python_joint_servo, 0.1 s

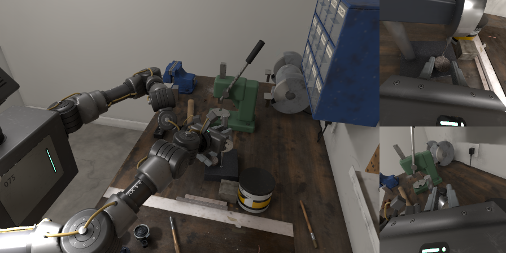R joints 94 -10 -73 61 -31 -9 -92, 643 292 198, 41 87 -26, 90 -43 0, 21. L joints 94 60 -83 126 -59 -36 -47, 604 301 57, 82 -17 -55, -20 -98 0, 39. Torso joints 599. Camera 703 -422 721, -19 79 -58, 97 24 0
right.servo_j([1.636, -0.178, -1.274, 1.070, -0.540, -0.156, -1.611])
right.gripper.move(0.021)
left.servo_j([1.646, 1.051, -1.452, 2.193, -1.034, -0.632, -0.823])
left.gripper.move(0.039)
torso.move(0.599)

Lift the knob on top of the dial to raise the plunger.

right.gripper.move(0.011)
left.servo_j([1.647, 1.051, -1.452, 2.194, -1.035, -0.632, -0.821])
left.gripper.move(0.030)
